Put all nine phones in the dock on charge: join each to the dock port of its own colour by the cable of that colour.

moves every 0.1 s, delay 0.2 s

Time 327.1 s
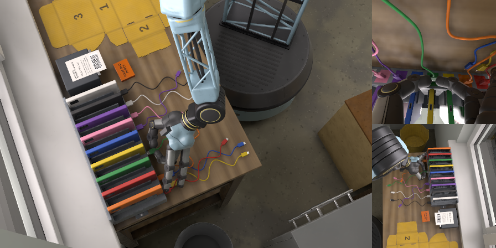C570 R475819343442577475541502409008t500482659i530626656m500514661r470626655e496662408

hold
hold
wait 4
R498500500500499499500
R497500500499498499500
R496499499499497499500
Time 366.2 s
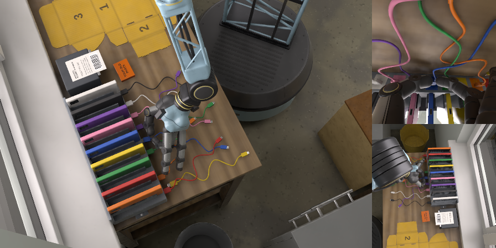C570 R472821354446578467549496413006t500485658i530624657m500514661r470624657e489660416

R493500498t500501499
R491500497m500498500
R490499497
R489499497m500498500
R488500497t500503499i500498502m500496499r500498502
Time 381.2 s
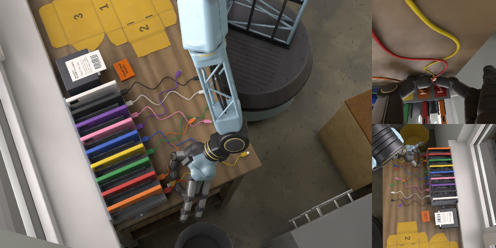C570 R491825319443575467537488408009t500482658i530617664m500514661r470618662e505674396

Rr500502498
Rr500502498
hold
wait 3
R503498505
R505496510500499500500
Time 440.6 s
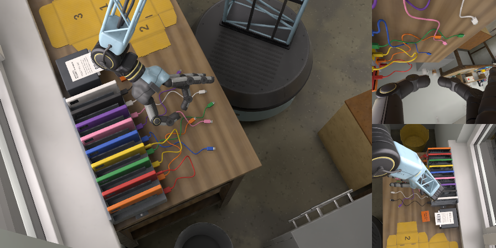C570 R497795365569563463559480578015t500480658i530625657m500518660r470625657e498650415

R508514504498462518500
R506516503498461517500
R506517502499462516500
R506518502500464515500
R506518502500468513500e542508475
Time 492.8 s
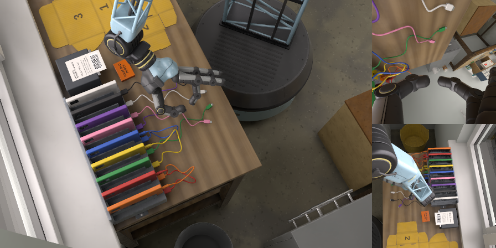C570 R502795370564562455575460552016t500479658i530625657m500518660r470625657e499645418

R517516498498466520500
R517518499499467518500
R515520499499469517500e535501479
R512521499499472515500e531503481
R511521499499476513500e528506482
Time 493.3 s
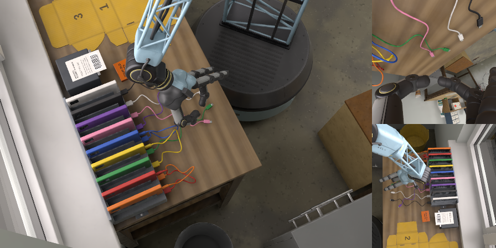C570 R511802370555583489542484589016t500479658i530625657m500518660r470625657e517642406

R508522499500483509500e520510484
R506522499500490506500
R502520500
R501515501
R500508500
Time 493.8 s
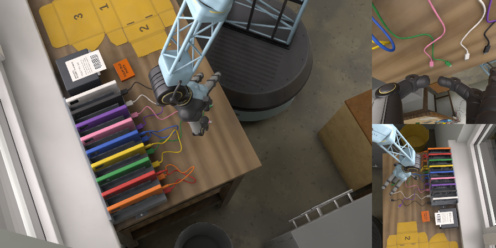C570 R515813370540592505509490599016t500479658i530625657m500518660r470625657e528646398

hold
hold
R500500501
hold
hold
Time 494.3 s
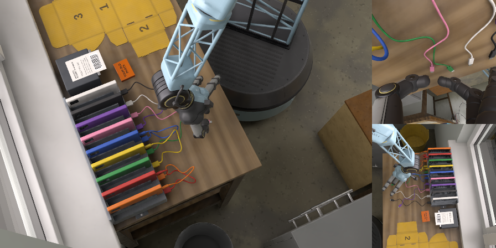C570 R516818370539592506509490599016t500479658i530625657m500518660r470625657e528649396

hold
R500502500500498497500
R500505499501496493500
R498508499501494489500
R498509498501492486500
R498510499500491484500
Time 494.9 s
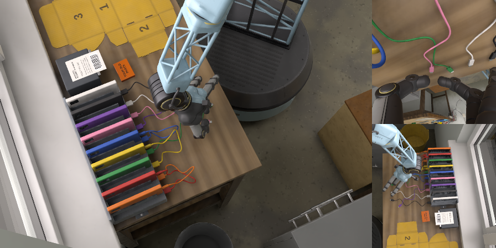C570 R516819370544589508505489599016t500479658i530625657m500518660r470625657e525652396

R499510499500492484500
R499510500500495490500
R500510500
R501509500500500499500
R500508500
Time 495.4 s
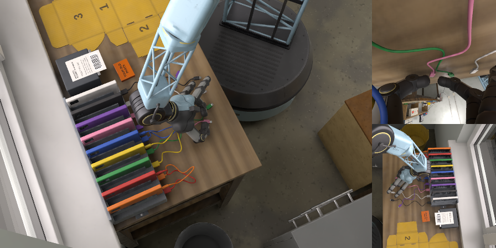C570 R515824370561578515490489599016t500479658i530625657m500518660r470625657e514667394

hold
hold
Rt500499502
hold
hold
R499503501t500502502m500496500
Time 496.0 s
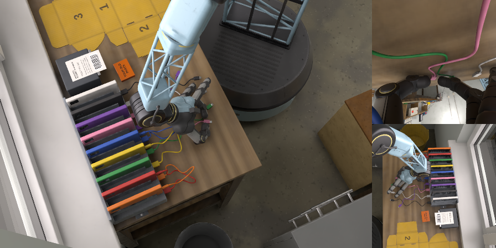C570 R516826370562577515489489599014t500481657i530625657m500518660r470625657e513669393

Rt500504501m500495500
Rm500495500
Rt500503501m500495500
Rt500503501m500495500
Rt500500499i500499501m500496498r500499500
Rt500505496i500494505m500488492r500496503
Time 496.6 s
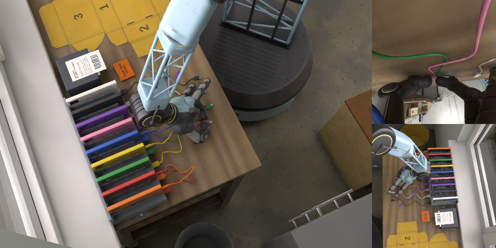C570 R515826369562577515490489599006t500484657i530625657m500513660r470625657e512669393

Rt500511493i500493506m500480486r500493506
Rt500513493i500493506m500478485r500492506
Rt500514493i500492506m500477485r500492506
Rt500515492i500492506r500492506
Ri500492506r500492505
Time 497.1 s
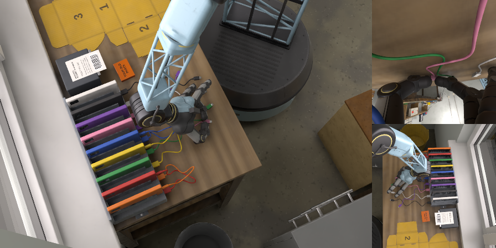C570 R515826370562577515490489599005t500483657i530622659m500512660r470618662e513669393

Ri500492506r500492505
Rr500492505
Rr500492505
R500498501i500492506r500492505
R498490501500501500500r500491504
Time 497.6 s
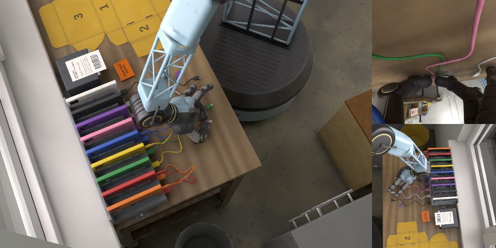C570 R515826370561577516490488599005t500484657i530620661m500512660r470606670e513669393

R495481501501507497500
R491476502502516492500t500513492i500492505m500478486r500495502
R487476504504526487500t500511493i500492505m500482488r500497501
R485476505506532484500t500512492i500492505m500480487r500499501e456498531
R484477506506534482500t500514491i500492505m500478485e454501534
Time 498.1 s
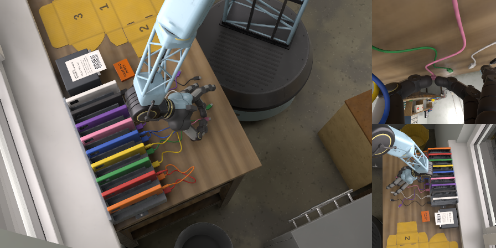C570 R514819370566574511500486599004t500484658i530611667m500512660r470595676e510666396

R484480507506535480500t500516491i500492505m500475483
R485483506506535479500i500492504
R485484506507535479500i500495502
R485485506507534478500
R485487506506534477500i500498501m500475483
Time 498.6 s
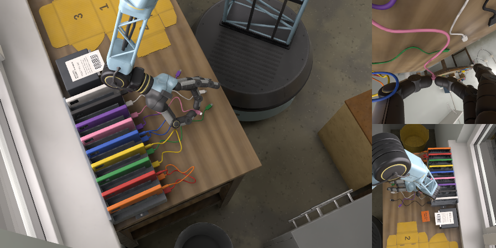C570 R507808372581552473547468582004t500484658i530599675m500511661r470594676e490666412

R484490505505534476500
R483492505505533476500
R482494505505532475500
R482496505504532475500
R482500504503532474500
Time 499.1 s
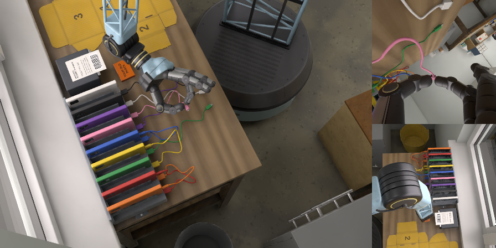C570 R498801374568527432566437541004t500484659i530595676m500511661r470594677e474670428

R481504503502532474500
R480506501501531474500
R480506499500531473500
R480507497500530474500
R479507494499528475500
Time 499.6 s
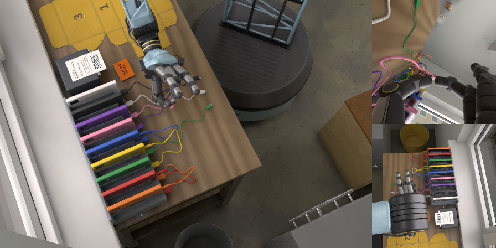C570 R487801374529508405542410505004t500484659i530595677m500511661r470594677e461680444

R479505492498524478500e487523521
R479505490498521481500e489519519
R479504488498515487500e493513512
R478503486499508493500
R480502486
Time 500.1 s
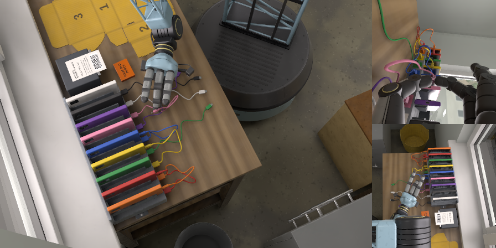C570 R475803371487503401502400497004t500484659i530595677m500511661r470594677e453691455

R486502490
R492501494
R495501497
R497500498i500499500m500477485
Rt500512493i500497501m500482489r500498501
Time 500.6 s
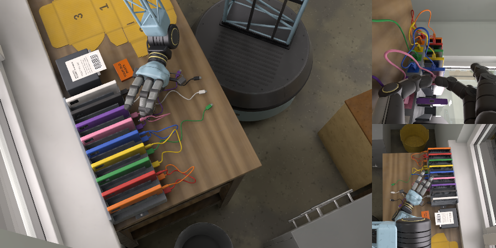C570 R467805366480503402495400498004t500484659i530595677m500511661r470594677e453692456

Rt500509495i500497501m500487493r500497501
Ri500499500r500498500
Ri500501500r500500499
Ri500502499r500502499
hold
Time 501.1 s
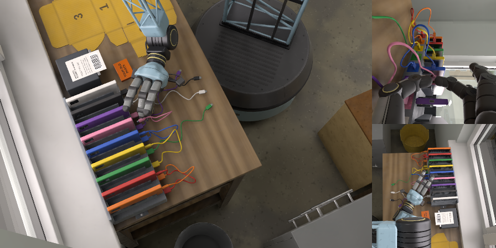C570 R466805365480503402495400498004t500484659i530592677m500511661r470592677e453692456

hold
R498501502500501500500t500510494m500484491r500501500
R497501503500502501500i500501500
R497501503m500484490
R498500500t500511493
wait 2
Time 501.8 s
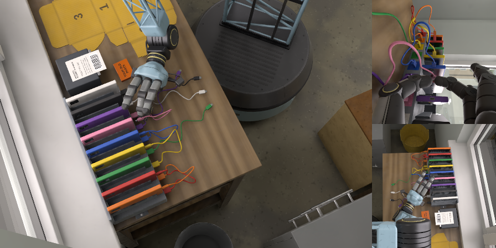C570 R465805366478503402496400498004t500484659i530595676m500511661r470595676e453693456

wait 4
R499500499
R498500498
R498500497
R498500498t500512493m500482489
R498500498t500514492m500479487
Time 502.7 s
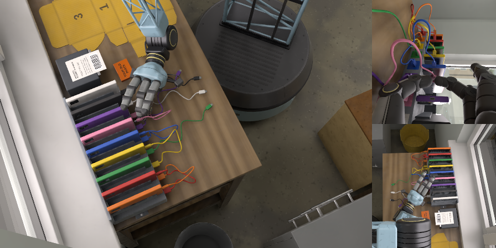C570 R464805365478503402496400498004t500484659i530595676m500511661r470595676e453693456

R498500498t500515490m500477484
R498499497t500517489m500474482
R497499497t500519487m500471479
R497500497499500500500t500521486m500469477
R500500500500500500500
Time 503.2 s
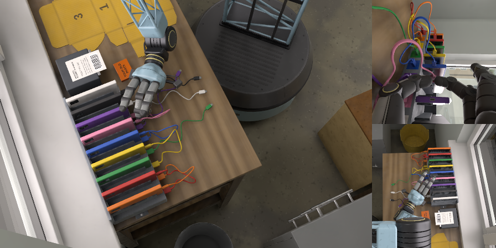C570 R463805364478504403496400497004t500484659i530595676m500511661r470595676e453692456

R501500499t500521485
Rt500522485
hold
hold
R500499499
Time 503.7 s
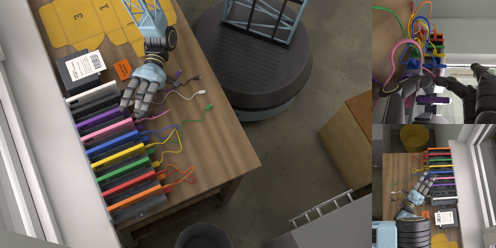C570 R463805364478504403495400497004t500484660i530595676m500511661r470595676e453692456

hold
R499499498
R498499497
R498499497
R497498497
hold
R497498497
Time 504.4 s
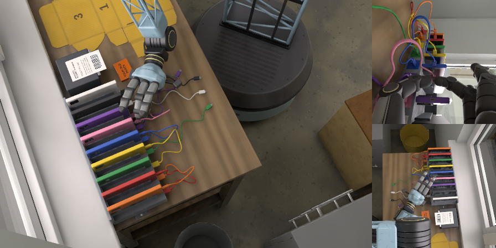C570 R463805364478504403495400497004t500484660i530595676m500511661r470595676e453692455

hold
hold
R496499496
R494499496
R492499496499500500500
R491499495
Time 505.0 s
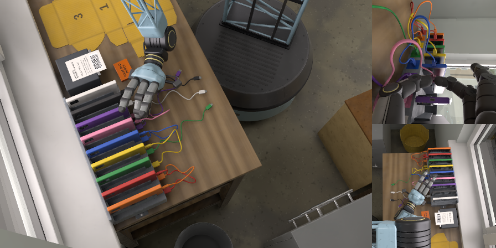C570 R463805364478504403495400497004t500484660i530595676m500511661r470595676e453692455

hold
hold
hold
R492499496499500500500
R491499495
R491499495
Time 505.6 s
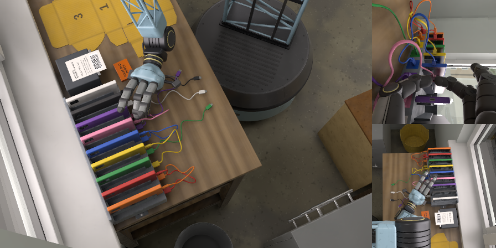C570 R462805364478505403494400496004t500484660i530595676m500511661r470595676e453691456

R493499496
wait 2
R493499496
R492499496
R492499496499499502500
hold
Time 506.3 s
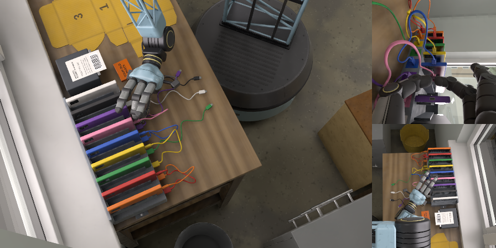C570 R461805364477506403492400496004t500484660i530595676m500511661r470595676e453691456

hold
R496499497498499501500t500521485r500501500
R499499498t500515490i500509495m500478485r500509496
R500499498t500504495i500522487m500495494r500519489
Rt500496499i500522486m500507499r500520488
R500499498499500501500t500495499i500516489m500508499r500516489
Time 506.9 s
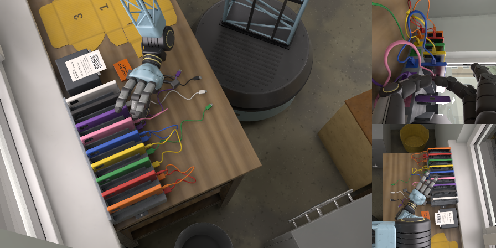C570 R461805364477506403491400496004t500484660i530596676m500511661r470597676e453691456

Rt500495499i500512490m500509501r500514489
Ri500508494m500504501
hold
R499500499t500499499i500502498
hold
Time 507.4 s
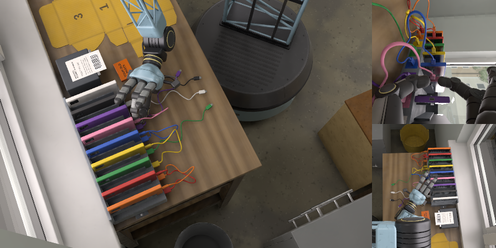C570 R461805364477505403492400497016t500479658i530623658m500519660r470622659e453691456

R501495504
R503488509499499501500t500500501
R510478517500497503500
R518472523502493506500
R525474522506485513500t500501500
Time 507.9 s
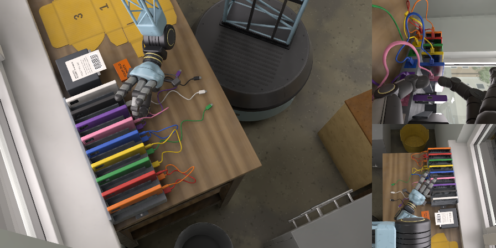C570 R462803365477505403492400497018t500478657i530624657m500519660r470624657e453689457

R527481517509477521500t500501500
R526488511509472526500
R525492509508469527500
R523494507507468527500
R522494506506468527500
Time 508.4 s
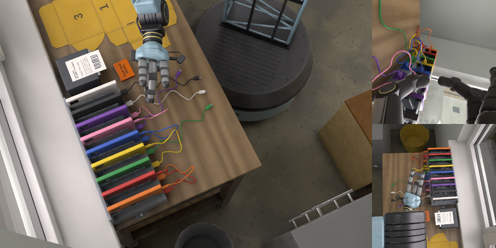C570 R474792374503513401521403488016t500479658i530624657m500519660r470624657e460669455

R521495505505468526500e526469479
R520496504504467526500e527472479
R520497503502466526500
R520498502501466525500
R520499502500466524500
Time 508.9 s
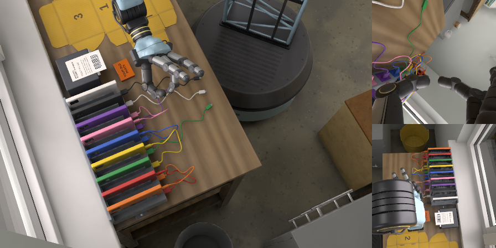C570 R486790378544533417566425505016t500479658i530624657m500519660r470624657e473652444

R520501503499465523500
R520502502498464522500
R520504502497463521500
R520505501497463521500
R520508501497463520500
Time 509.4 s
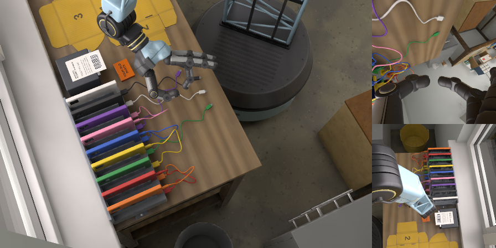C570 R497790380566556450575458551016t500479658i530624657m500519660r470624657e488643432

R520509500496463519500
R520512500496462517500
R520515500497461517500
R520518500497461516500
R518521499497463515500e535502474
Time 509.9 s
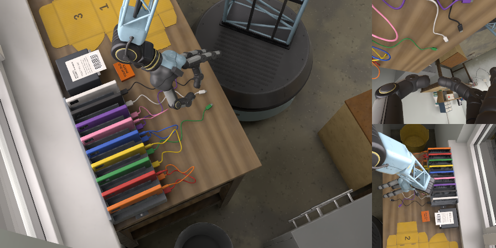C570 R507795382563576488537484592016t500479658i530624657m500519660r470624657e504638419

R515523500497465513500
R512524499498469512500e539509471
R510524499499473510500e547513466
R508525499500481507500e541518468
R505526500500489504500e529520473
